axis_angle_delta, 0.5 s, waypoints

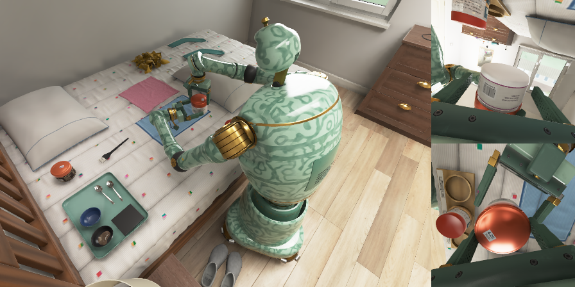R 558 59 227, 0 -1 -100, 89 46 0, 88. L 561 76 186, -26 -97 0, 97 -26 -1, 110. Base. Camera -158 587 923, 48 -44 -76, -65 -76 2

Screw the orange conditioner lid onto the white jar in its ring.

right position: 0.1 0.0 0.1; rotation: 0.10 -0.37 -0.92 0.5; gripper: 6.5
left position: -0.3 -1.3 0.0; rotation: 0.91 -0.15 0.39 0.6; gripper: 7.0
base: 0.0 0.0 -0.1
